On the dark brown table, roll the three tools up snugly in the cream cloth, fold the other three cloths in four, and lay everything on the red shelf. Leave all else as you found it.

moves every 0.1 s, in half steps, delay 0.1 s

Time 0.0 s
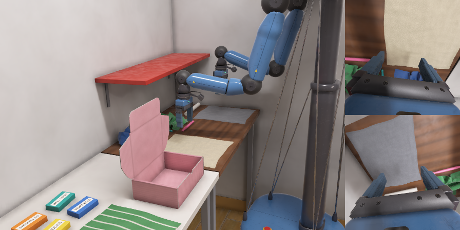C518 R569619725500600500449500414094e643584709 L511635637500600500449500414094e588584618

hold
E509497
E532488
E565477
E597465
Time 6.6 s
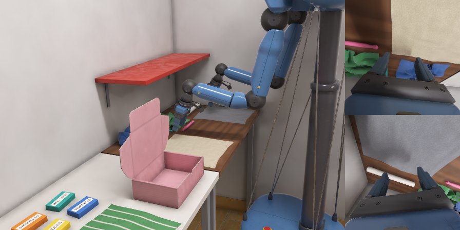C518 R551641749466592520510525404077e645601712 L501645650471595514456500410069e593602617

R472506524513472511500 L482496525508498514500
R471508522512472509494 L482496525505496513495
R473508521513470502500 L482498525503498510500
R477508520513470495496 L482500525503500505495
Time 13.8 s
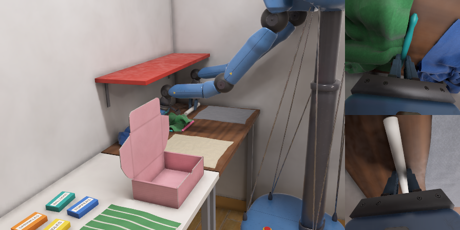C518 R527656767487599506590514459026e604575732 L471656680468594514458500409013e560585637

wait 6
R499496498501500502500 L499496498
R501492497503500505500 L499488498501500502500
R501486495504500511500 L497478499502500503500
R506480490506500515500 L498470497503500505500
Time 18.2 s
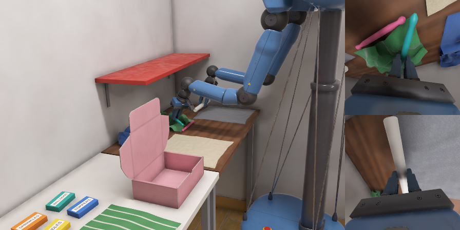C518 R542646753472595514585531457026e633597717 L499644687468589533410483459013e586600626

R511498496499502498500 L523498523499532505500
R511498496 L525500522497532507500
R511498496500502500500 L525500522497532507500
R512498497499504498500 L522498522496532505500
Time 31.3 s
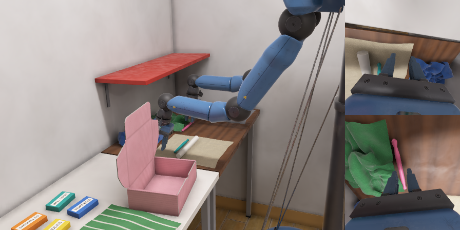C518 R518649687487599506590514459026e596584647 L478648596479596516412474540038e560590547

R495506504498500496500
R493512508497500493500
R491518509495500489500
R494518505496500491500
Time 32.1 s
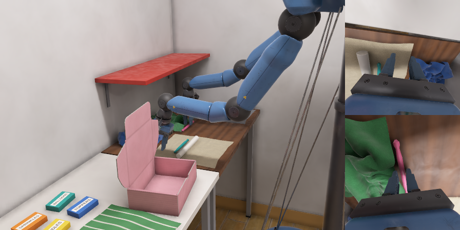C518 R516655689497600501591503458023e586572653 L478648596479596516412474540038e560590547

R502506499499500498500
hold
R498500501
hold
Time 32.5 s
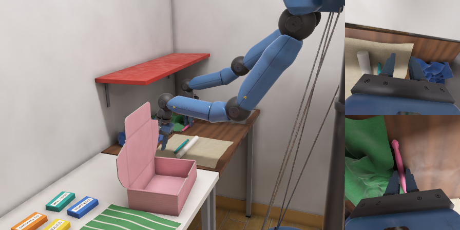C518 R517657689499600501591502458020e583568654 L478648596479596516412474540038e560590547

R500500500500500500480
hold
hold
hold
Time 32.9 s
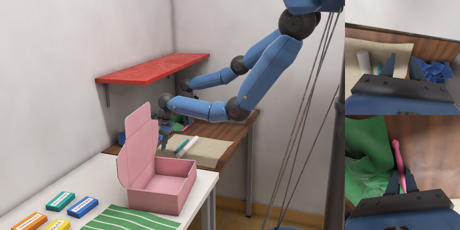C518 R517657689499600501591502458020e583567654 L478648596479596516412474540038e560590547

hold
hold
hold
hold
R501494497501500502500
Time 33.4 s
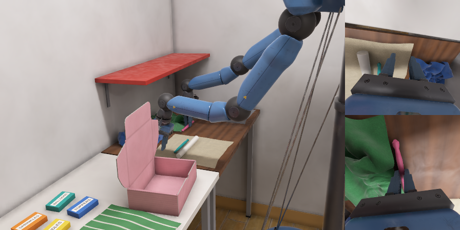C518 R517657689499600501591502458014e583567654 L478648596479596516412474540038e560590547

R504486494503500507500
R508480488506500513500
R509474482508502516500
R510474469506502513500
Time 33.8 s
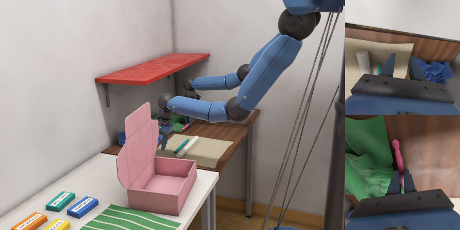C518 R517654687492600504590509458014e590577650 L478648596479596516412474540038e560590547

R507480453503500507500
R497488435
R489492424501500502500
R485492415501500502500
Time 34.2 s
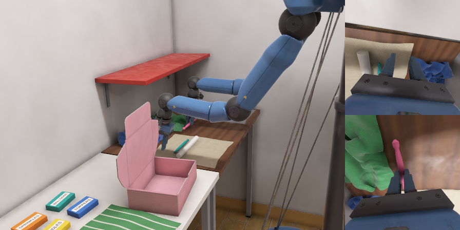C518 R518650676487599506590515458014e599587642 L478648596479596516412474540038e560590547

R480494410501500502500
R476496410501500502500
R476498414
R471500414
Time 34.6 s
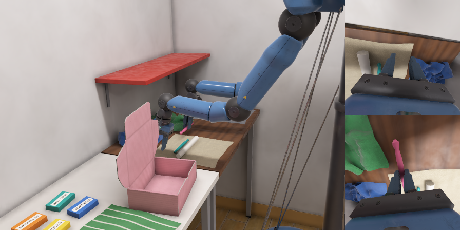C518 R513649656485599508589516458014e600589633 L478648596479596516412474540038e560590547

R468502411
R465504410
R462504409497500499500
R465506415
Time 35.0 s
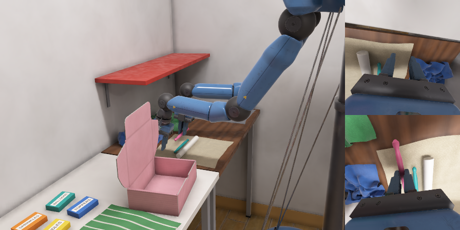C518 R506650637486599507589516458014e595587626 L478648596479596516412474540038e560590547

R469508424499500498500
R476508443499500498500
R483508464498500496500
R491512480
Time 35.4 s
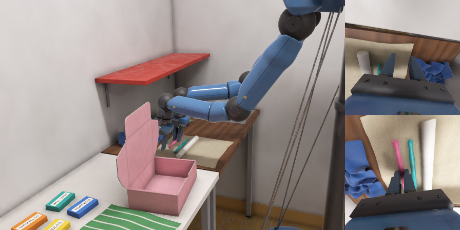C518 R499652622488599507590514458014e586581620 L478648596479596516412474540038e560590547

R496512491497500497500
R500514496
R498512496499500498500
R501510497
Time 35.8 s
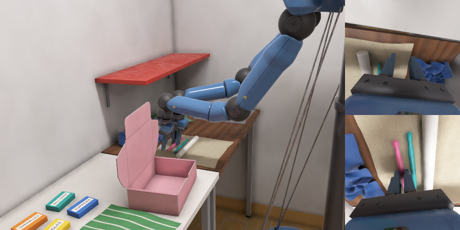C518 R499655619490599505590511458014e582576619 L478648596479596516412474540038e560590547

R500506500499500498500
R500504500
R500500500500500500510
R502500499500498500504
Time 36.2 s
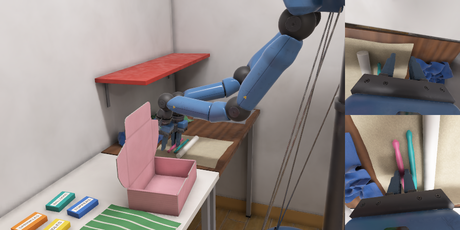C518 R498656619491599505590510458014e580575619 L478648596479596516412474540038e560590547

hold
R500498500500500500500
hold
hold
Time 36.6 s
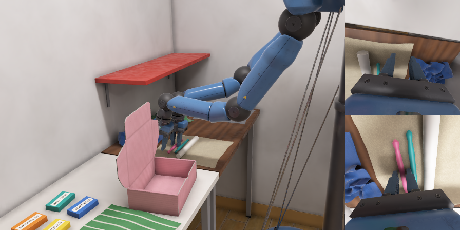C518 R498656619491599504590510458018e580575619 L478648596479596516412474540038e560590547

hold
hold
hold
R503490501501500502500 L503500505498500501500
R503480503502500504503 L505500511496500500500
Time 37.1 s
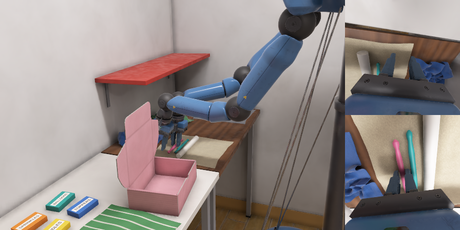C518 R498656619491599504590510458018e580575619 L478648596479596516412474540038e560590547

R505474506503500505500 L507502515495498498500
R506472513503500505509 L508502518492498497500
R504482533502500504500 L507504519494498496500
R503492554502500504506 L502504514496500495500
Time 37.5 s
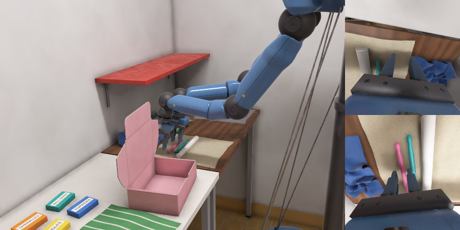C518 R499651621487599506590514459027e586580619 L480649599480597511412477541038e559589550

R501498570502500504500 L501506511496500495500
R498500576502500504504 L502506510496500495500
R498500567 L502506510496500495500
R500502553 L504506509497500495500
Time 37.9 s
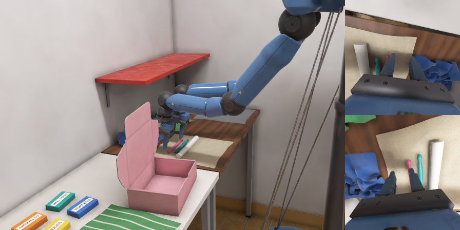C518 R500650635485599507590517459037e588582625 L480650602483598508411481541038e557586553

R499506536 L503506507497500495500
R499506522 L502504504498500496500
hold
R501500502
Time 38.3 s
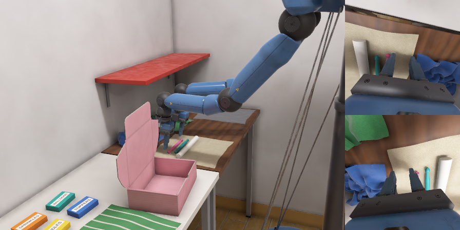C518 R499651644484599507590517459037e587580629 L481651603487599506410486541038e554583555

hold
hold
hold
Re504512500 L500498500e500510500
R500498500e506524499 Le500520500
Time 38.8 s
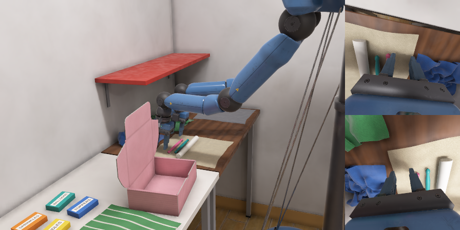C518 R499651644484599507589517459037e587580629 L481651603487599506410486541038e554583555

Re506532499 Le501530497
Re504534498 Le500532500
Re504538500 Le500536500
Re503538501 Le500534500
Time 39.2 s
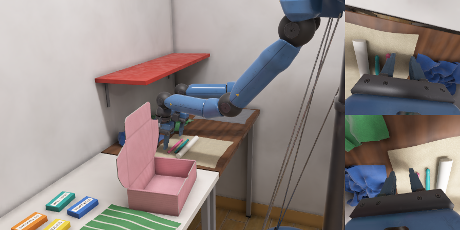C518 R499651644484598507589517459037e588587629 L481651603487599506410486541038e555589555

Re502532499 L500500500e498530501
R500500500e500526500 Le498524501
Re500518500
hold
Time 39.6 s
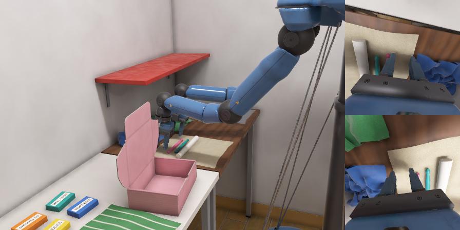C518 R499651644484598507589517459037e588594629 L480651603487599506410486541038e555596555

hold
hold
hold
R500502500499500498500 L500504500499500498500
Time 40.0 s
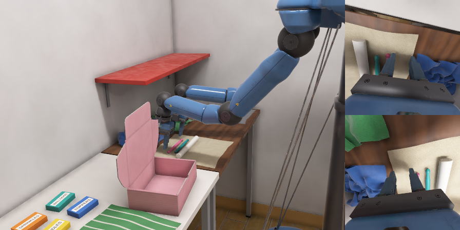C518 R499651644484598507589517459037e588595629 L480651603487599506410486541038e554597555

R498506501497500495500 L498506501497500495500
R495510503495500489500 L496510502496500491500
R492514502493500485500 L495514503495500489500
R494514501493500485500 L495516503495500489500
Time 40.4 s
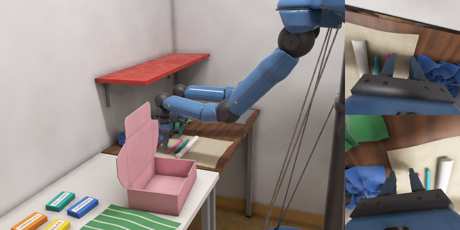C518 R499653644489599505590512459037e584592630 L480653604491599504410490542038e552595556

R498514501492500488500 L498514501495500489500
R502510499495500494500 L502512499497500493500
R502506499497500495500 L502508499497500495500
R502506499 L503504501
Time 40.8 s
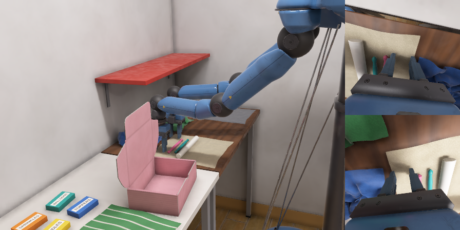C518 R498656645498600500591502458037e576583632 L480657604499600500409499542038e546588560

R500502500499500498500 L500502500
hold
L500500500
hold
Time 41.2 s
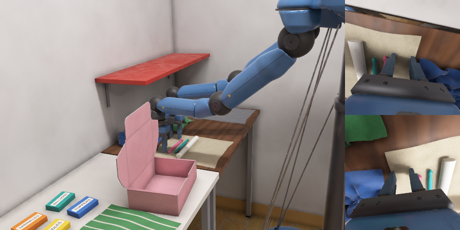C518 R498657645500600500591500458037e576581632 L479657604500600500409500542038e546588560

hold
R502502499 L502500499
R502504499 L502502499
R500506500 L500506500
R500506500 L500506500
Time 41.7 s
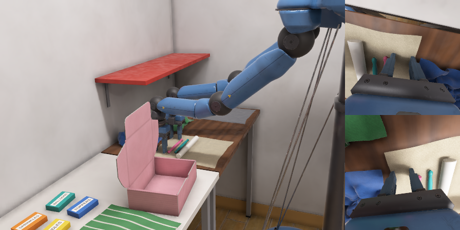C518 R498657644500600500591500458037e576582632 L480657604500600500409500542038e546588560

R500506500
R500506500 L500502500
R500508500500500500496 L500502500499500498494
L500504500
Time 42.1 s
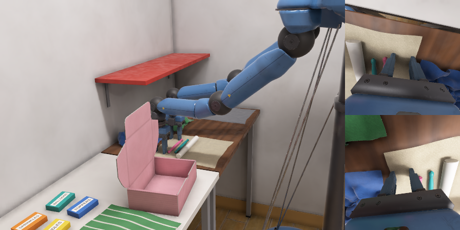C518 R498658644500600500591500458037e575580632 L480658604500600500409500542038e545587560

R500506500 L498504501500500500500
L500506500
hold
hold
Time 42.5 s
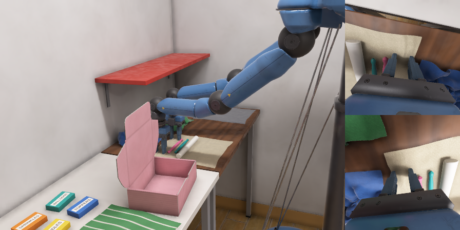C518 R498658644500600500591500458033e575580632 L480658604500600500409500542032e545587560

R502506499500500500494 L500504500499500498495
L500506500
R500508500
L502506499500500500500
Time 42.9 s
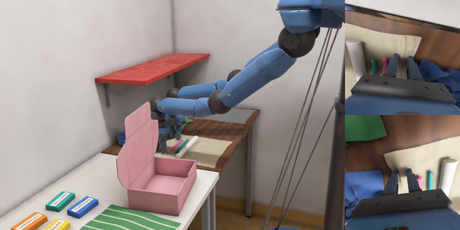C518 R498658644499600500591501458027e575581632 L480658604500600500409500542027e545587561

R500506500500500500495 L500506500500500500494
hold
hold
hold
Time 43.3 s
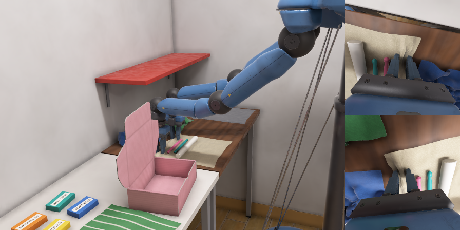C518 R498658644499600500591501458022e575581632 L480658604500600500409500542021e545587560

R500508500499500498494 L500506500499500498495
hold
R500506500500500500500
hold
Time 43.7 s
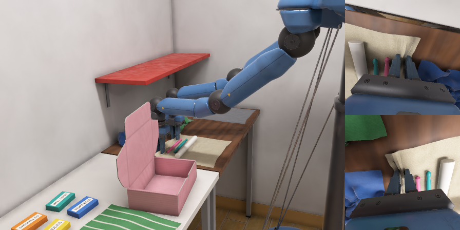C518 R498658644500600500591500458016e574580632 L480658604500600500409500542016e545587561

R502508499500500500495 L502506499500500500495
hold
L502508499
R503506501
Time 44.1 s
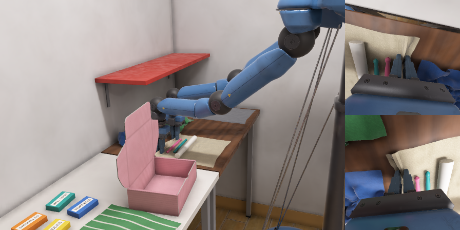C518 R498658644499600500591501458011e575581632 L480658604500600500409500542011e545587560

R503506501499500498494 L500506500499500498494
R500508500499500498494 L500506500499500498494
hold
hold
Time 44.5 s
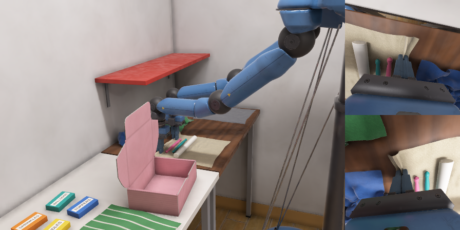C518 R498658644500600500591500458006e574580632 L480658604500600500409500542002e545587561

R502506499
hold
hold
R500508500
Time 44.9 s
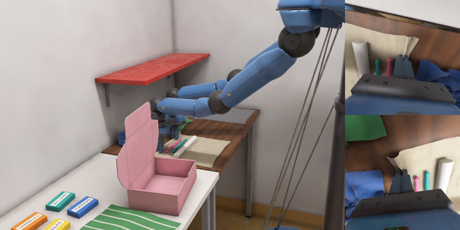C518 R498658644500600500591500458006e575580632 L480658604500600500409500542002e545587561

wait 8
L502508499
hold
L502506499
hold
hold
L500508500
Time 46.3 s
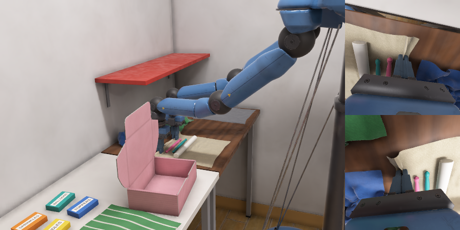C518 R498658644500600500591500458006e574580632 L480658604500600500409500542002e545587560

hold
hold
L499506498
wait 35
R503506501500500500500 L502504499500500500500
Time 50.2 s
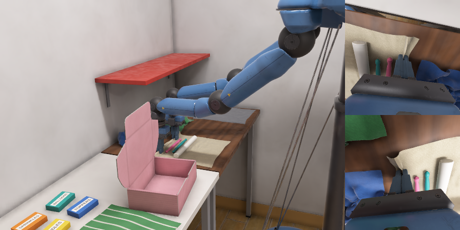C518 R498658644500600500591500458006e574580632 L480658604500600500409500542002e545587560

R504502500501500502500 L502500499501500502500
R505494497502500504500 L503492497502500504500
R507484497503500505500 L506484495503500505500
R512476497503500507500 L511476495502500510500
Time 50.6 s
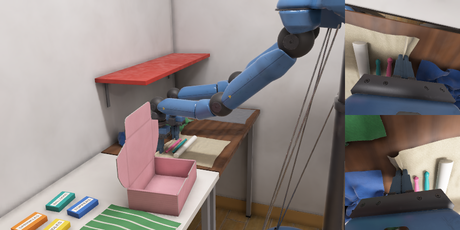C518 R498658644498600501591502458006e577584632 L480658604499600501409498542002e547589559

R515474495504500509500 L515474493503500512500
R516476492505500511500 L516474492505500511500
R516478492506500513500 L516478492505500511500
R516480492506500513500 L517482490505500511500
